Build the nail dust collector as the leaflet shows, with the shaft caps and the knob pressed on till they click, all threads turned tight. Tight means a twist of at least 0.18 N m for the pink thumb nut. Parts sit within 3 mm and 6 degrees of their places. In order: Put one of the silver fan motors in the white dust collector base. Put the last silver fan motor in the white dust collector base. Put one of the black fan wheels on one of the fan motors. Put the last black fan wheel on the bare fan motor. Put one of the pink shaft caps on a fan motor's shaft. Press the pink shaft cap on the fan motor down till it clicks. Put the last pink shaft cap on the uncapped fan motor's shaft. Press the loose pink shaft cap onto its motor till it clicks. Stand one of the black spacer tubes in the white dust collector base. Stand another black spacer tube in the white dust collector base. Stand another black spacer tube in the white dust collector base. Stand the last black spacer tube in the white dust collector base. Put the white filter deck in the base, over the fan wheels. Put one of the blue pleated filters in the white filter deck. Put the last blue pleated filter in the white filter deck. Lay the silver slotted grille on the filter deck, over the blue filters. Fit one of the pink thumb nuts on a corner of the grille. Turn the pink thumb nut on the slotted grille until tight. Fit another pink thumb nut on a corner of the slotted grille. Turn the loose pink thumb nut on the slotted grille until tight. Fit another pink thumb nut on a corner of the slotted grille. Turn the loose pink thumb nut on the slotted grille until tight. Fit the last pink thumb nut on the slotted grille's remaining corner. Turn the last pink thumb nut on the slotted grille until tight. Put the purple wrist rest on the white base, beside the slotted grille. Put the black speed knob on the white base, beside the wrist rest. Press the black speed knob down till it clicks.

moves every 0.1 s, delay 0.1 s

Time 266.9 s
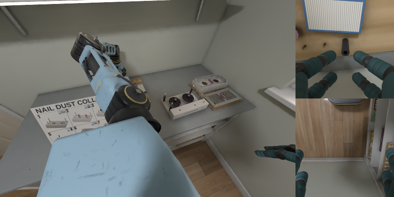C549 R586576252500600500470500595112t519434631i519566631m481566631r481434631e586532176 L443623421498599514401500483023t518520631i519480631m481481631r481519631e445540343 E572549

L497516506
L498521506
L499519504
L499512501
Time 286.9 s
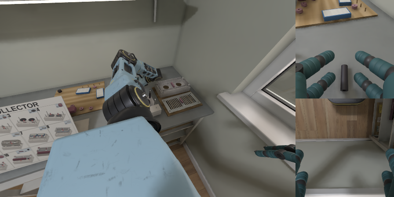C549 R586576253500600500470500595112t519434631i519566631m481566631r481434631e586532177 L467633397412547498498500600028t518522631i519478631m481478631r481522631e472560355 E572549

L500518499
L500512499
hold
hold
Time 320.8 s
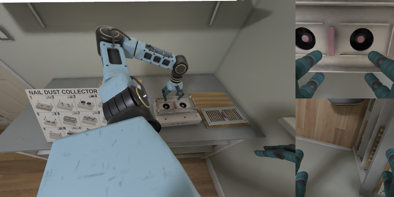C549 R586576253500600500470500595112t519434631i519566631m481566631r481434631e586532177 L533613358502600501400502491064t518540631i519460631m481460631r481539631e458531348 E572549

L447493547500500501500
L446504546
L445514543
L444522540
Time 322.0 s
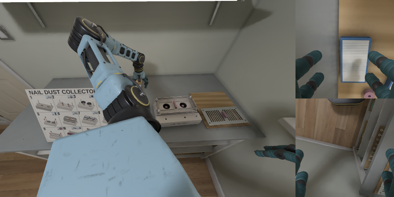C549 R586576253500600500470500595112t519434631i519566631m481566631r481434631e586532176 L482629397501600500400501492064t518540631i519460631m481460631r481539631e449531343 E572549

hold
hold
hold
hold
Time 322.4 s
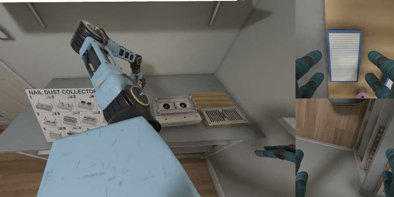C549 R586576253500600500470500595112t519434631i519566631m481566631r481434631e586532177 L479631398500600500400500492064t518540631i519460631m481460631r481539631e449532343 E572549

L501507499
L501515499
L501518499
L500516499
L499510498
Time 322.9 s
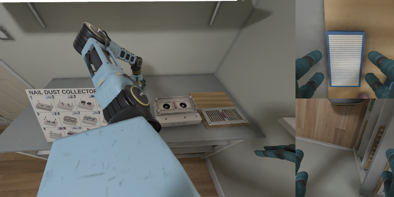C549 R586576253500600500470500595112t519434631i519566631m481566631r481434631e586532177 L480635398500600500400500492064t518540631i519460631m481460631r481539631e450534344 E572549

L499505498
hold
Lt500495500i500505500m500505500r500495500
hold
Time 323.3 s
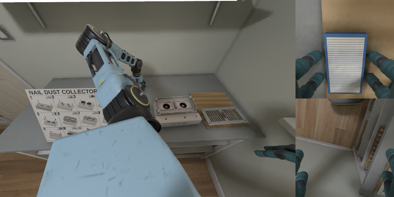C549 R586576253500600500470500595112t519434631i519566631m481566631r481434631e586532176 L480638398500600500400500492064t518540631i519460631m481460631r481539631e451535345 E572549

Lt500495500i500505500m500505500r500495500
Lt500495500i500505500m500505500r500495500
Lt500498500i500503500m500503500r500497500
Lt500495499i500509499m500509499r500491499
Lt500491499i500515498m500516498r500485498
Lt500489498i500518497m500518497r500483497
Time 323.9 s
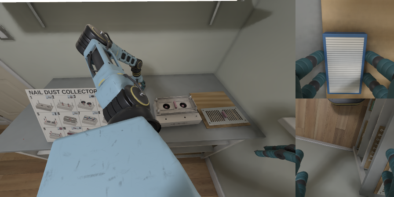C549 R586576253500600500470500595112t519434631i519566631m481566631r481434631e586532177 L480638398500600500400500492051t518534631i519466631m481466631r481534631e451535345 E572549

Li500517497
Li500516497m500516497
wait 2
L500486498
L503473496
L512462490
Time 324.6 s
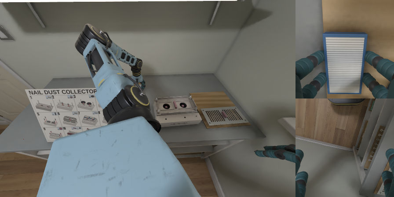C549 R586576252500600500470500595112t519434631i519566631m481566631r481434631e586532176 L480636398500600500400500492051t518533631i519466631m481466631r481533631e451535345 E572549

L522459482500502500500
L529462475500510500500
L533466471500519500500
L534471469500526499500
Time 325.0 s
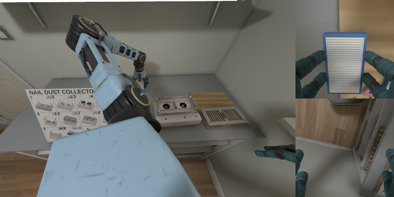C549 R586576253500600500470500595112t519434631i519566631m481566631r481434631e586532177 L487624393500600501400500498051t518533631i519466631m481466631r481533631e448528341 E572549

L534475468499530500500
L533478466499533500500
L533481465499534500500
L533483463499534500500
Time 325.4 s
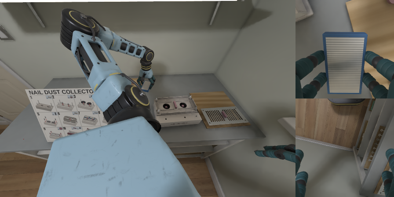C549 R586576253500600500470500595112t519434631i519566631m481566631r481434631e586532177 L499615381500600501407499536051t518533631i519466631m481466631r481533631e446524338 E572549

L533486462499533500500
L533488461499533500500
L533491461500533499500
L533494460500533499500
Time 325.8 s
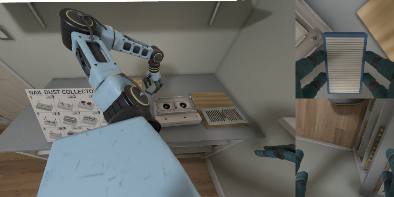C549 R586576253500600500470500595112t519434631i519566631m481566631r481434631e586532177 L510611369499600501427499568051t518533631i519466631m481466631r481533631e447525338 E572549

L533497459500533499500
L532500459499533500500
L531505460499533500500
L529512463499532500500
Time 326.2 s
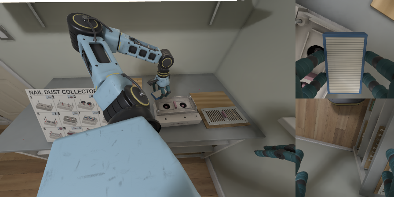C549 R586576253500600500470500595112t519434631i519566631m481566631r481434631e586532177 L520610357500600501453499588051t518533631i519466631m481466631r481533631e449527341 E572549

L525519467500530500500
L518522476500525499500
L510521485500519499500
L504514492
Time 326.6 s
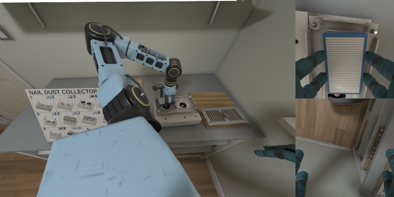C549 R586576253500600500470500595112t519434631i519566631m481566631r481434631e586532177 L528617348500600501485499599051t518533631i519466631m481466631r481533631e456533348 E572549

L501507496500505500500
L499502498500502500500
hold
hold
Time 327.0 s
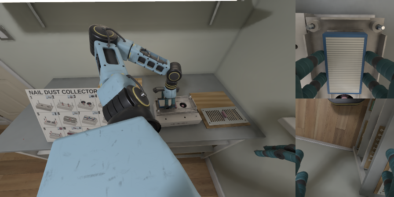C549 R586576253500600500470500595112t519434631i519566631m481566631r481434631e586532177 L528620347500600501492499600051t518533631i519466631m481466631r481533631e458535349 E572549

hold
L500503499
L501506499
L501509499
L501509499500500499500
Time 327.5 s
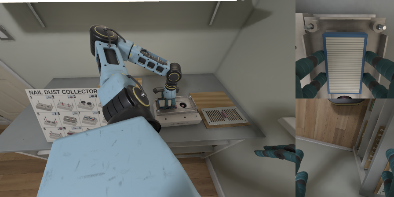C549 R586576253500600500470500595112t519434631i519566631m481566631r481434631e586532177 L529621347500600501492499600051t518533631i519466631m481466631r481533631e458536349 E572549

L501509499
L500508499
hold
L499503499
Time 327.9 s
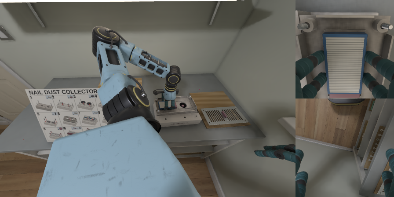C549 R586576253500600500470500595112t519434631i519566631m481566631r481434631e586532177 L529624347501600500492500600051t518533631i519466631m481466631r481533631e459537350 E572549

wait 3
Lt500493499i500512498m500512498r500487498
Lt500498500i500504500m500504500r500496500
Lt500501500i500499500m500499500r500501500
Lt500503500i500497500m500497500r500503500
Lt500505500i500495500m500495500r500505500
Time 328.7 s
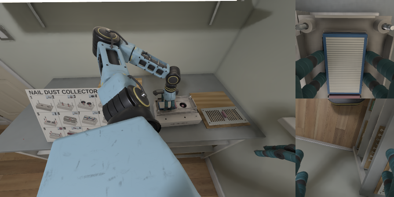C549 R586576253500600500470500595112t519434631i519566631m481566631r481434631e586532177 L529625347501600500492500600054t518535631i519465631m481465631r481535631e459537350 E572549

Lt500504500
hold
hold
L500497499t500501500i500499500m500499500r500501500
L499487499500499500500i500499500r500501500
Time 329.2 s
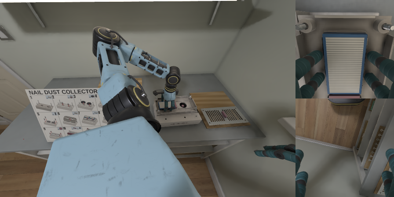C549 R586576253500600500470500595112t519434631i519566631m481566631r481434631e586532177 L529625347501600500492500600062t518539631i519461631m481461631r481539631e459537350 E572549

L498476502500496500500
L491470513500486500500
L484470525500474500500
L477472538500463500500
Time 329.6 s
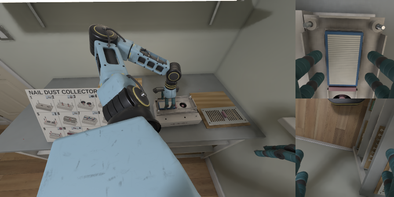C549 R586576253500600500470500595112t519434631i519566631m481566631r481434631e586532177 L528619348501600500487500599063t518540631i519461631m481461631r481539631e457534348 E572549

L471474546500456500500
L468476551500452500500
L465479553500451500500
L463484553500451500500
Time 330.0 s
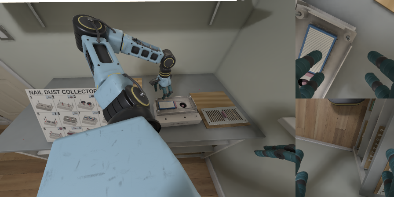C549 R586576253500600500470500595112t519434631i519566631m481566631r481434631e586532177 L519609364501600500438500579063t518540631i519460631m481461631r481539631e450526341 E572549

L460490552500451500500
L456497550500451501500
L453504546501451501500
L450511542501451501500
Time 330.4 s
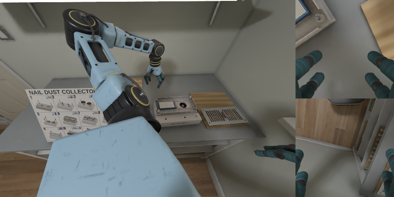C549 R586576253500600500470500595112t519434631i519566631m481566631r481434631e586532177 L508607380501600499408501540063t518540631i519460631m481461631r481539631e448524339 E572549

L447517537501451500500
L445521533501451500500
L444523531501451501500
L443524528501451501500
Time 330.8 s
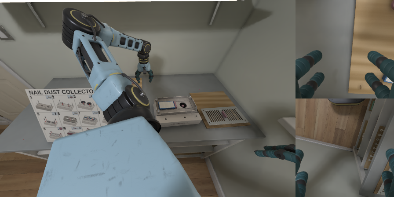C549 R586576253500600500470500595112t519434631i519566631m481566631r481434631e586532177 L491612393501600499401501484063t518540631i519460631m481461631r481539631e447524338 E572549

L443525527501451501500
L442525525501451501500
L443525525501451501500
L443525524501452501500
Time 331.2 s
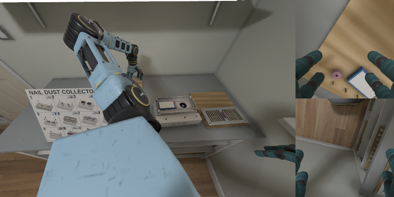C549 R586576253500600500470500595112t519434631i519566631m481566631r481434631e586532176 L470621404501600500430500428063t518540631i519460631m481461631r481539631e448529341 E572549

L446525523501454500500
L455523519501460500500
L466520514501469501500
L480513508501481501500
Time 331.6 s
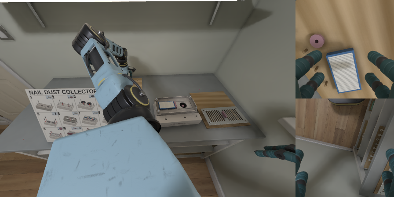C549 R586576253500600500470500595112t519434631i519566631m481566631r481434631e586532176 L455628411501600500470500405063t518540631i519460631m481461631r481539631e450535344 E572549

hold
hold
hold
hold
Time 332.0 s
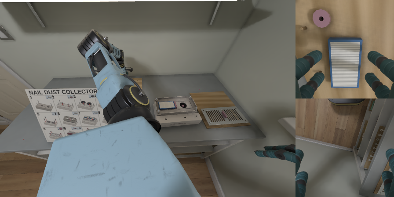C549 R586576252500600500470500595112t519434631i519566631m481566631r481434631e586532176 L450631414500600500486501401063t518540631i519460631m481461631r481539631e451539346 E572549

L500500499500500500500
hold
hold
hold
L499507498
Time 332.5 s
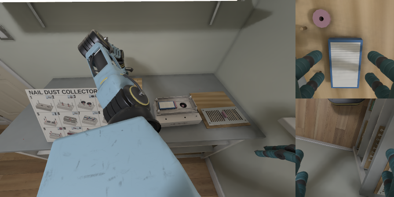C549 R586576252500600500470500595112t519434631i519566631m481566631r481434631e586532176 L450632414500600500486500401063t518540631i519460631m481461631r481539631e451539346 E572549

L498514498
L498517498
L498516499
L499510499
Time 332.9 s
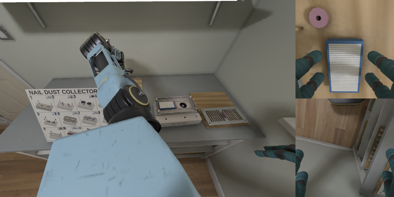C549 R586576253500600500470500595112t519434631i519566631m481566631r481434631e586532176 L450635414500600500486500401063t518540631i519460631m481461631r481539631e452541347 E572549

hold
hold
Lt500495500i500505500m500505500r500495500
hold
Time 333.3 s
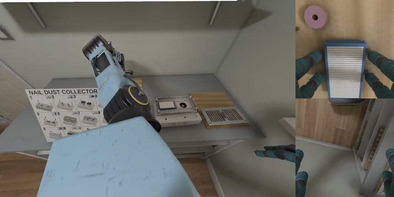C549 R586576252500600500470500595112t519434631i519566631m481566631r481434631e586532176 L450638414500600500486500401063t518540631i519460631m481461631r481539631e452543348 E572549

Lt500495500m500505500
Lt500495500i500505500m500505500r500495500
Lt500498500i500503500m500503500r500497500
Lt500494500i500510499m500510499r500490499
Lt500490498i500516497m500516497r500484497
Lt500489498i500518496m500518496r500483496
hold
Lr500484497
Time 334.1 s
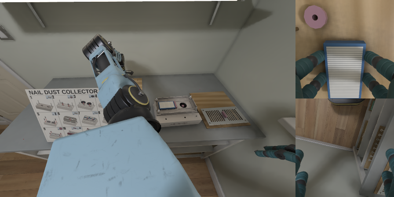C549 R586576252500600500470500595112t519434631i519566631m481566631r481434631e586532176 L450638414500600500486500401051t518533631i519466631m481467631r481534631e452543348 E572549

Li500516497m500516497
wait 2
L501487498
L504475496
L515467491500499500500
L529465484500498500500
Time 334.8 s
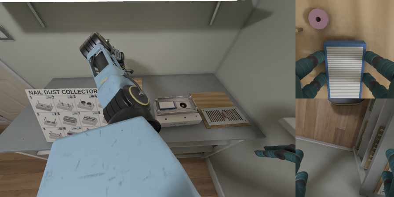C549 R586576252500600500470500595112t519434631i519566631m481566631r481434631e586532176 L451634413500600501486501401051t518533631i519466631m481467631r481534631e451541347 E572549

L543466479500497500500e500465489
L552467475500497500500
L558469473499497499500
L560471472499497499500
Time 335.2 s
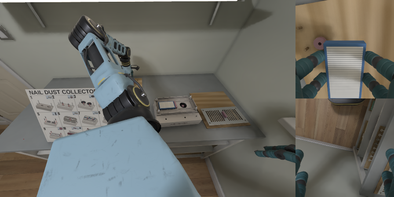C549 R586576253500600500470500595112t519434631i519566631m481566631r481434631e586532177 L464623407499600501489501401051t518533631i519466631m481467631r481534631e450529343 E572549

L561474471499497499500
L562478470499496499500
L563482468499496499500
L563486467
